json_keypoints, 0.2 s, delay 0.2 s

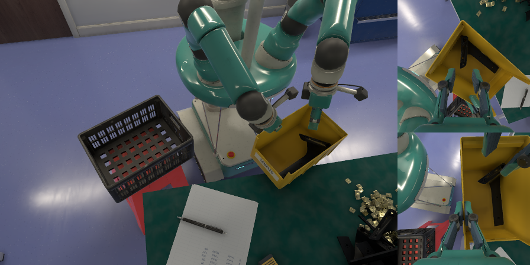R 477 -129 897, -13 56 -82, 98 22 0, 2. L 518 -34 937, 13 12 -98, 75 -66 2, 36. Camera 850 -527 1609, -51 20 -84, 36 93 0
{"right": {"points": [491.8, -196.0, 995.6, 465.6, -131.2, 897.4, 487.4, -126.4, 897.3]}, "left": {"points": [503.2, -47.7, 1055.1, 539.4, -52.2, 937.4, 497.5, -15.0, 936.4]}}

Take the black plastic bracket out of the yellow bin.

{"right": {"points": [491.0, -196.8, 996.6, 466.4, -131.2, 898.7, 486.3, -126.7, 898.7]}, "left": {"points": [508.5, -40.9, 1013.3, 543.7, -47.9, 895.4, 502.2, -10.3, 894.1]}}
